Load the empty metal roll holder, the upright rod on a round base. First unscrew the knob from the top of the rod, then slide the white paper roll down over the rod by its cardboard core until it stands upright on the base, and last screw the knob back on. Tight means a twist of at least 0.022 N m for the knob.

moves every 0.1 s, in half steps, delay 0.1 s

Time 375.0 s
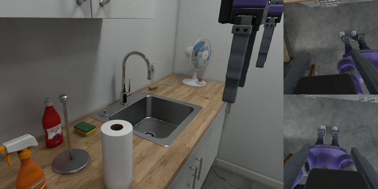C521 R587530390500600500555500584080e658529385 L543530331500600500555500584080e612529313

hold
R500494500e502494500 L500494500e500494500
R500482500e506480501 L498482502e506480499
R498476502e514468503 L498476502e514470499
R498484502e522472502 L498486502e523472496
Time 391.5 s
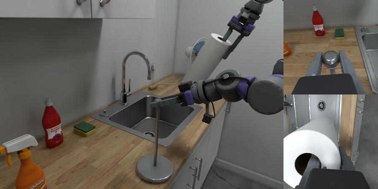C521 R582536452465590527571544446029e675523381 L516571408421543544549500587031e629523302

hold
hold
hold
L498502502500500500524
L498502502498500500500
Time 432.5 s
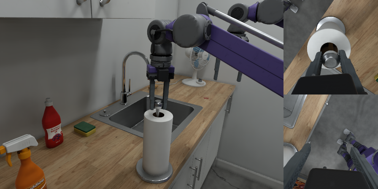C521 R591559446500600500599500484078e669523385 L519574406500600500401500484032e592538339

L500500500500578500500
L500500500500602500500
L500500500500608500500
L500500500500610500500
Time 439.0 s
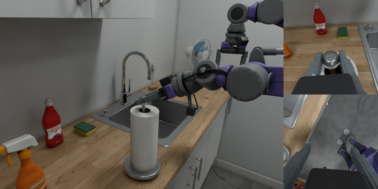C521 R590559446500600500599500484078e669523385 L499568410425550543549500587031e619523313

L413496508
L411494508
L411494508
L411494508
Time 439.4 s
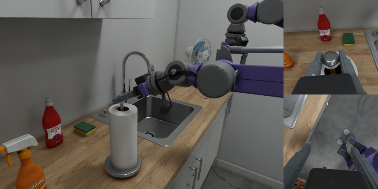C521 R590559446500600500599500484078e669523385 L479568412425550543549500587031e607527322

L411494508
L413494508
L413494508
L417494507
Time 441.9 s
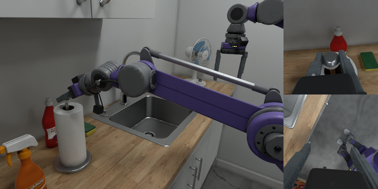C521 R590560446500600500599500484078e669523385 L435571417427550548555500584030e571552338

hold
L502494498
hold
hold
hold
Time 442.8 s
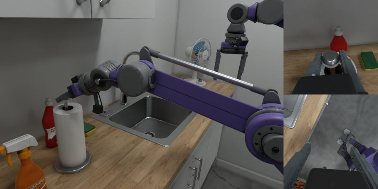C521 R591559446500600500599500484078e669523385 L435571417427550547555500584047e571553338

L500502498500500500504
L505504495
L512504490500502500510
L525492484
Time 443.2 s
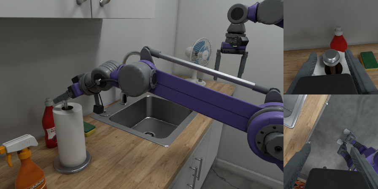C521 R590559446500600500599500484078e669523385 L436571416427550548555500584061e573550337

L537480476498500500508
L550474469
L562470463500500500503
L568470460
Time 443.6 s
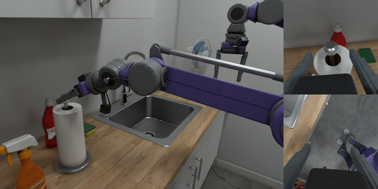C521 R591559446500600500599500484078e669523385 L445567410428550548555500583076e584539331

L573472456500500500503
L573474458
L566476463
L550482473
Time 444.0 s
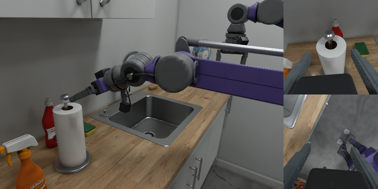C521 R591559446500600500599500484078e669523385 L461561401427549548555500584079e600529322

L532488481
L514496492
hold
L500500500
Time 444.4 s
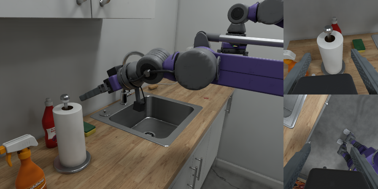C521 R591559446500600500599500484078e669523385 L467559398427550548555500584079e604527320

hold
hold
hold
hold
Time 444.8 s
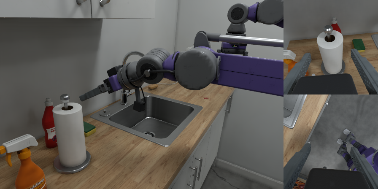C521 R591559446500600500599500484078e669523385 L467559398427550548555500583079e604527320

hold
hold
hold
hold
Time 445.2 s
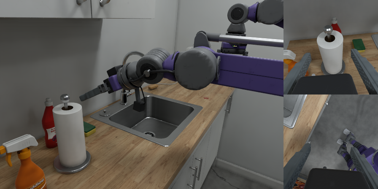C521 R591559446500600500599500484078e669523385 L467559398427550548555500583079e604527320

hold
hold
hold
hold
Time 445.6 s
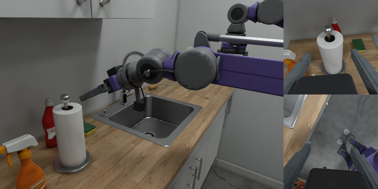C521 R591559446500600500599500484078e669523385 L467559398427550548555500583079e604527320

done
